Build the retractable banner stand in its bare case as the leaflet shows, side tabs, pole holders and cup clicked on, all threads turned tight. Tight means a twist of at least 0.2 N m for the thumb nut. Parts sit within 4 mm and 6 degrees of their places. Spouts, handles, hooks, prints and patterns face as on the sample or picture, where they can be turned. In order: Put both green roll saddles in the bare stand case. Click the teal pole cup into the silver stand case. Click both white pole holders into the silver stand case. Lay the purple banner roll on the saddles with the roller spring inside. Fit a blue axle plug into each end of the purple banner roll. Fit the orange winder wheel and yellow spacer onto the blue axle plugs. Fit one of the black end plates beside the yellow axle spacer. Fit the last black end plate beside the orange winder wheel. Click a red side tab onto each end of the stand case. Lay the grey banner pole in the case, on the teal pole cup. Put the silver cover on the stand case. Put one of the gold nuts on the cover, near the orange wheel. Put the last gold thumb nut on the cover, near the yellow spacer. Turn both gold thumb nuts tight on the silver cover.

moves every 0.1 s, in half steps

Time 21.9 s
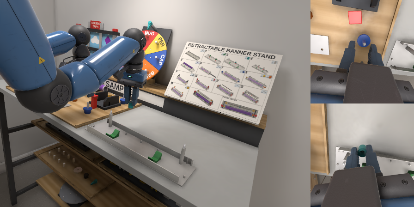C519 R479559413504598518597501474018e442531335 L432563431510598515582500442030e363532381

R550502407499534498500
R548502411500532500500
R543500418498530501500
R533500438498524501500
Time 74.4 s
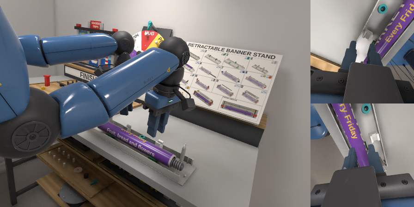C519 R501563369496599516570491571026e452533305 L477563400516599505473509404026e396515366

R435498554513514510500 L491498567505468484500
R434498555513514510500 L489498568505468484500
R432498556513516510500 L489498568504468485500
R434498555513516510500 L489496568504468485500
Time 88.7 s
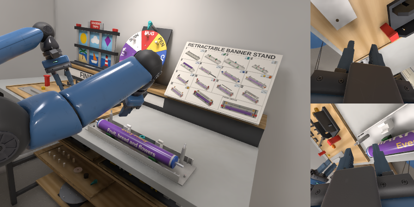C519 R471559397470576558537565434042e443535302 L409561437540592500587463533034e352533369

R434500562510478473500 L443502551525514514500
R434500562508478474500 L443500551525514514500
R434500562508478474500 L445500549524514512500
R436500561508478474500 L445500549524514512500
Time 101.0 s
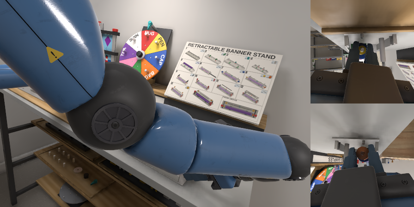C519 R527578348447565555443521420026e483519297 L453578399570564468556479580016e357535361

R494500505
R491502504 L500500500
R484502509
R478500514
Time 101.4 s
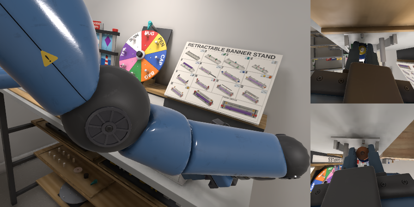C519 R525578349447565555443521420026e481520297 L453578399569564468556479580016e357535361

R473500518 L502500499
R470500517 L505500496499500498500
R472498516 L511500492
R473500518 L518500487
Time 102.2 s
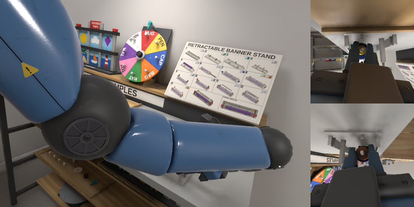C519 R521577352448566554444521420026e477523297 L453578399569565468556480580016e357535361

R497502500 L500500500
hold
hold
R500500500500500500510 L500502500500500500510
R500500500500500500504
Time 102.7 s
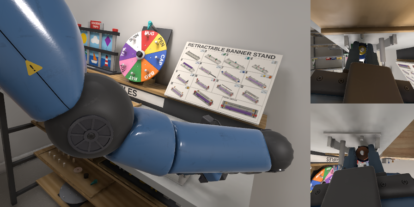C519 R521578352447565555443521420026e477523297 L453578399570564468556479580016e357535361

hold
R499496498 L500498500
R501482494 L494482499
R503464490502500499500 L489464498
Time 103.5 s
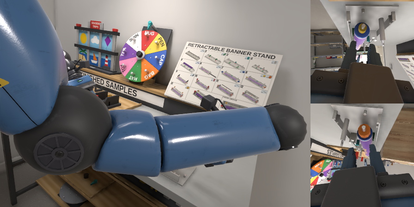C519 R521563350455567559448534422030e472527295 L451564399569564467557479580026e356535360

R483462530511488474500 L495460524508512504500
R470484553504480475500 L490484537516522505500
R464498565500476473500 L489498546519526508500
R463504568498476474500 L489502548520528510500
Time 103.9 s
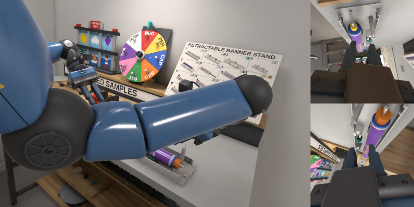C519 R515560362460574554468544416027e466529298 L449560408561571465570473566026e361532368

R462504566498476477500 L488502547522528509500
R461502564496474475500 L486502545522528509500
R463500563498474474500 L486500545523528510500
R464502565499476476500 L488500547522528509500
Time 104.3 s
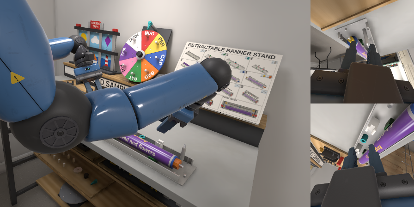C519 R506561377466583545494546411027e463529305 L447561418548581466584469545026e367527377

R462504566498476477500 L487502550522526509500
R463502568496476475500 L487502550522526509500
R465502566498476474500 L487502550522528509500
R464502565498476474500 L487502550522528509500
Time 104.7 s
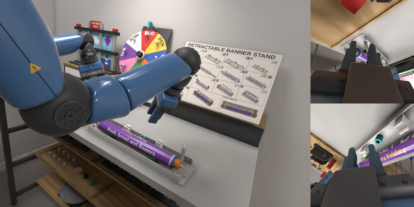C519 R499561392475590537519542411027e460527313 L444562429536589471593469520026e372521384

R464502565498476474500 L487502550522526509500
R464502565499476476500 L486502548523526508500
R463500568498474477500 L487502550523528508500
R465500566496474475500 L487502550523528510500
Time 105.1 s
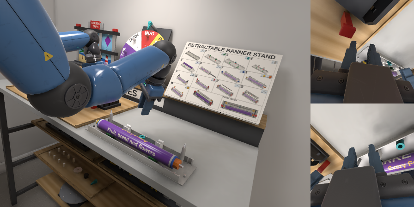C519 R491562407486594531544534417027e456524323 L441562441525595480596474495026e376515390

R465502566498476474500 L489502551523526510500
R465502566498476474500 L490504550522526509500
R465500566498476474500 L489502551522526509500
R463500568498476477500 L489500551522528509500
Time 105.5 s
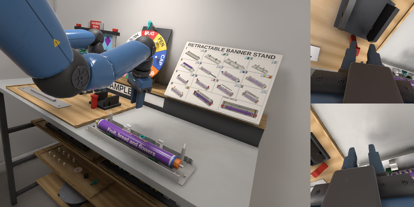C519 R483563422499596527564521426027e452520333 L439563452515598492594483471026e380510394

R463500568498476477500 L487502550522528509500
R465498566498476474500 L489502551522526509500
R467500562499476476500 L492500549520526507500
R471500557499478478500 L492500543520524507500
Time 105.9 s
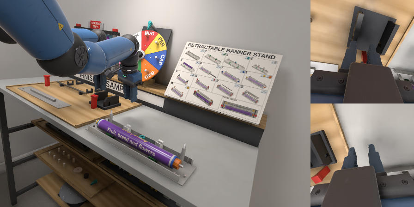C519 R476563437512596526579506439027e447512344 L437564463509599505587494451026e382506397

R478498544498484484500 L492500533516518505500
R484498529500490490500 L496498521510510503500
R492498513501496494500 L497498510504504502500
hold
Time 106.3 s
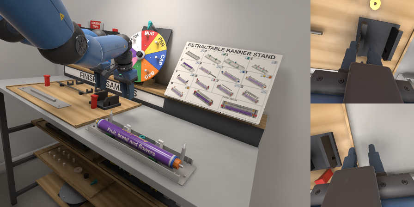C519 R473563443517595526583500445027e445507350 L436564467508599511583500444026e382505398

hold
hold
hold
R500500500
L500510500
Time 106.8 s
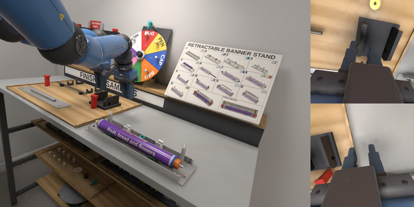C519 R473563442517595526583500445027e445507349 L436564467508599511583500445026e382505398

L498528501502500499500
L497534500502500499495
L499530498
L500520500
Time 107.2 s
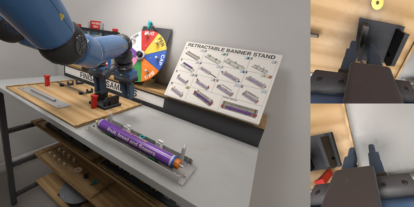C519 R473563442517595526583500444027e445507350 L436570467508599511583500445026e382505398

hold
hold
L499498498500500500479
hold
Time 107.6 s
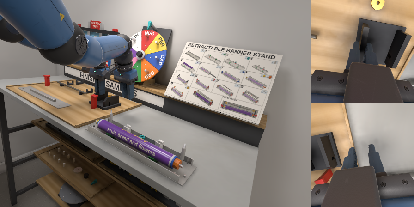C519 R473563442517595526583500444027e445507350 L436571467508599511583500445010e382505398

hold
hold
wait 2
L500480500
L500458500
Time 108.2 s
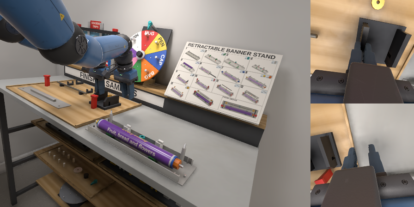C519 R473563442517595526583500444027e445507349 L436570468508599512583500445009e382505398

L500438497
L498428491
L494434465502500499500
L488450434
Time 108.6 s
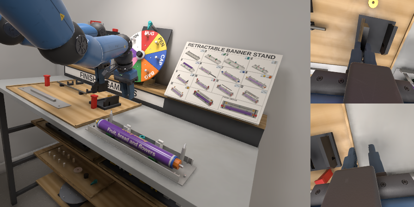C519 R473563443517595526583500444027e445507350 L435555464509599512583500444009e381508395

L483474410502502499500
L480490400502502499500
L480500397502502499500
L481500399502502499500
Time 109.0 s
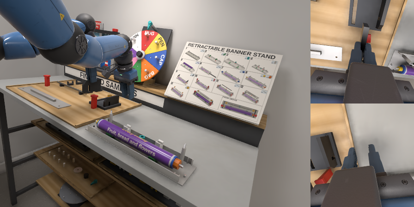C519 R473563442517595526583500444027e445507350 L432552446510599514583500444009e374522381

L484502402502502499500
L484502412500500497500
L487502432
L491500454500500500500
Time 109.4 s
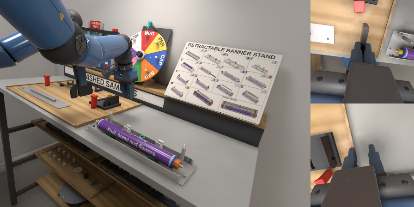C519 R473563442517595526583500445027e445507350 L427552425512598515582499443009e367530368

L498500477
L500502493
hold
hold
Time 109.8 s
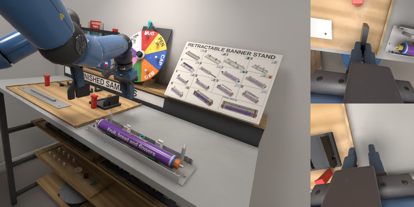C519 R473563442517595526583500445027e445507350 L427552422512598515582499443009e366531366

B500501500
B500509500
B500522500
B500534499
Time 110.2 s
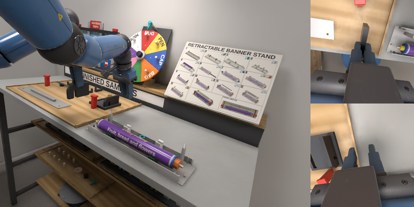C519 R472563443517595526583501445027e441507352 L425552423511598516582500443009e363531369

B500542498
B500544499
B500538499
B499525499
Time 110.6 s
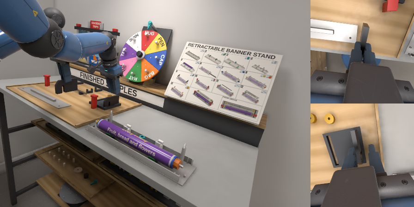C519 R454563456518595525583499444027e426507362 L407552436512598515582498443009e348531379

B499510499
hold
hold
hold
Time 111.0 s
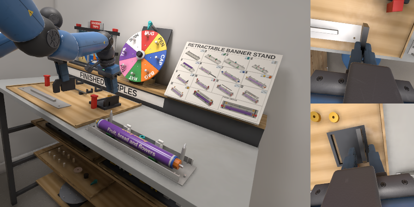C519 R454563455517595526583500444027e424507363 L407552435512598516582499442009e346531380

hold
hold
hold
hold
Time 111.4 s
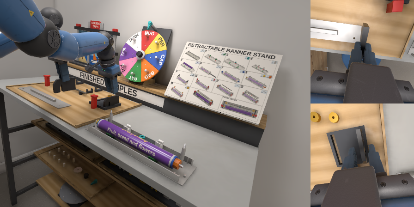C519 R453563456518595526583500444027e424507363 L406552436512598515582499443009e346531380

hold
hold
R501510502
R495522506500502500500
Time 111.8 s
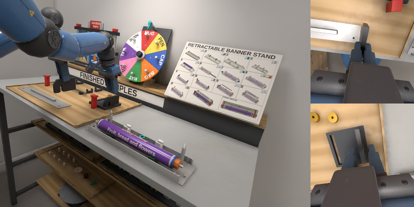C519 R454564455517595526583500444027e424507363 L407552435512598515582499442009e346531380

R494528505
R497526502500500500494
R500522500
R502514499
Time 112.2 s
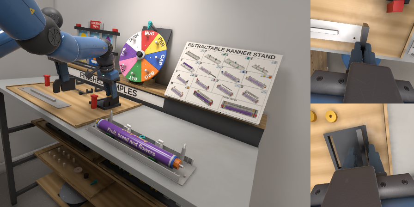C519 R452569457517595525583500444027e424506364 L406552436512598515582499443009e346531380

hold
hold
R499500498500500500479
hold
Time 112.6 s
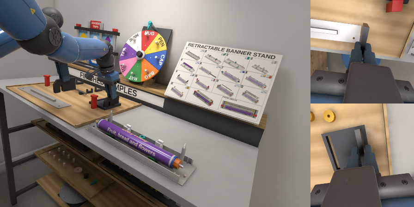C519 R453570456517595526583500444010e424506364 L407552436512598515582499442009e346531380

hold
R500500500
hold
hold
hold
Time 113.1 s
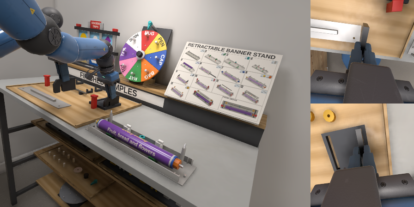C519 R453570456517595526583500444009e424506364 L406552436512598515582499443009e346531380

hold
R498500501
hold
hold
R497482500
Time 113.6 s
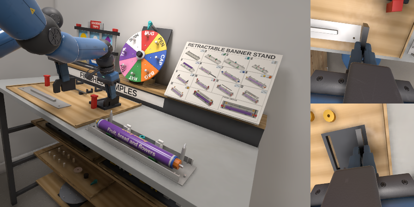C519 R453570456518595525583500444009e424506364 L406552436512598515582499443009e346531380

R497460500
R498438501
R504426495 L500496497
R521432472 L513496490
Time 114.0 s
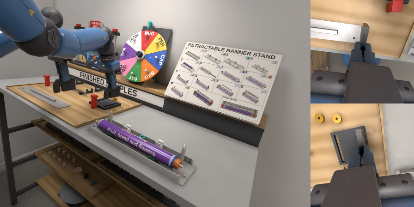C519 R453556455517595526583500444009e424507363 L407552435512598515582499443009e346531380

R541450444 L525496484
R555474426 L535498476498500501500
R561492419 L541500474
R563502415 L541500474
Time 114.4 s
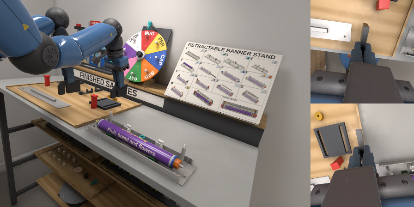C519 R465551439517595526583501444009e427515353 L415552430511598515582499443009e349530380

R562502416 L538500474
R560500417 L536498475498500501500
R560500417 L538498477
R562500416 L539498476
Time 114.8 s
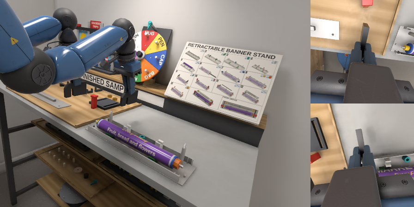C519 R478551420517595526583501444009e431523341 L423552425510598514582500443009e354528379

R562500416 L538500474
R563500417 L539500476498500501500
R561500419 L539500476
R560500417499502498500 L539498476
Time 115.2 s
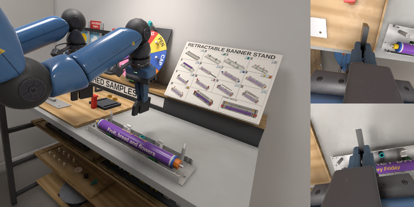C519 R490551404517595526583501444009e435527331 L431552420510599513582500443009e360525378

R560500417 L538500474
R560500417 L536500475498500501500
R560500417 L538498474
R561500419 L539498476
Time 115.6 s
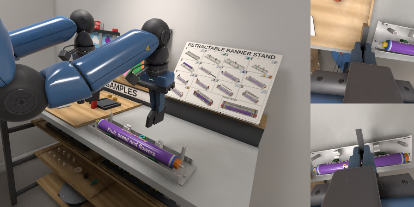C519 R505552383518595526582500443009e438529323 L440552413509599513582500443009e365522377

R563498417 L539500476
R562498416 L539500476498500501500
R559498418 L536500475
R556500425 L535498476
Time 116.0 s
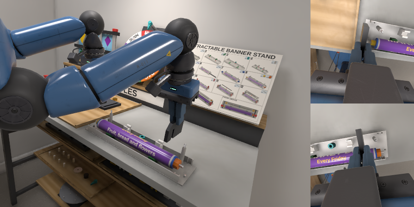C519 R518551364518595526582500443009e443529316 L449552408508599512582500443009e371518376

R553500430 L532500479
R539498446 L524498485
R525498464 L516498488
R512498483
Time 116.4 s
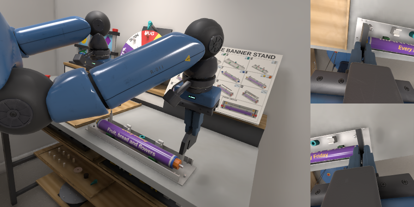C519 R526552353518595525582500443009e447528312 L454552404508599512582500443009e375516374

R502498496 L500500500497500500500
L498500501
L498498501500500500500
R500502500 L500500500
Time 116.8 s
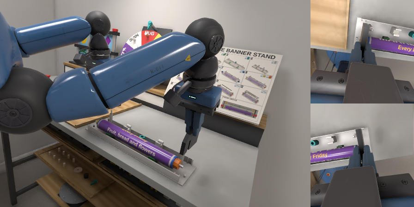C519 R526551354518595525582500443009e448528312 L454552405508599511582500443009e376515375

R500512500 L500512500
R501522502500502497500 L498524501
R500534503 L497534500
R498540501 L498540501
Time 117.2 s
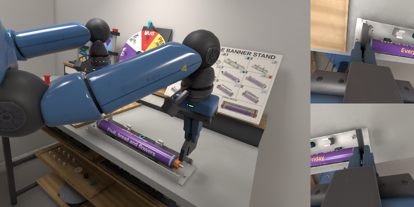C519 R526558354519595525582499442009e446529311 L454558405508599511582500443009e375516374

R497534500 L498534501
R500522500 L497524500
R500512500 L499512498
hold
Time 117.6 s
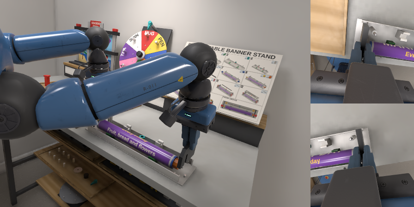C519 R526562354519595525582499442009e444529311 L453563405508599511582500443009e373517374

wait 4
L498498501
hold
hold
L499498498
hold
hold
R499502498498500501500 L502502499
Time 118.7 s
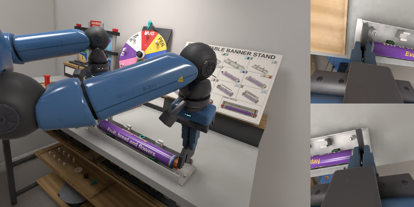C519 R526562354519595525582499442009e444529311 L453563405508599511582500443009e373517374

R500504497498498501500 L502506499
R500506497 L502508499
R500510500 L502510499
R498512501 L499510498
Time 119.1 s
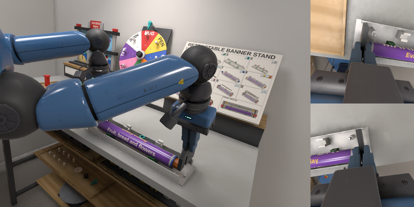C519 R527564354518595525582499443009e444529311 L454565405508599511582500443009e373517374

R497510500 L499510498
R497508500 L500510500
R497510500 L500510500
R500510500 L499510498
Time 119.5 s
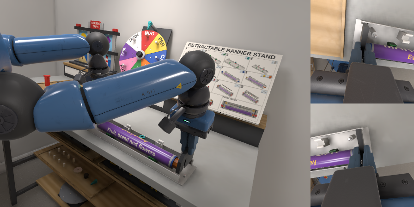C519 R526566354518595525582499443009e443530310 L454567405508599511582500443009e373517374

R500510500 L499510498
R500510500 L499510498
R499510498 L500510500
R499508498 L500510500
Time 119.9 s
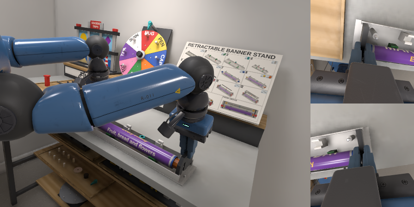C519 R526569354518595525582499443009e443530310 L454569405508599511582500443009e373518374

R500508500 L500508500
R500510500 L500508500
R500510500 L500510500
R499508498 L499508498
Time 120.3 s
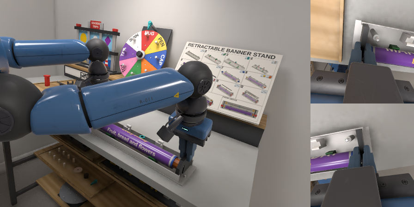C519 R526571354518595525582499443009e443530310 L454572405508599511582500443009e373518374

hold
R500504500
hold
L500502500
R500502500500500500510 L500502500500500500510
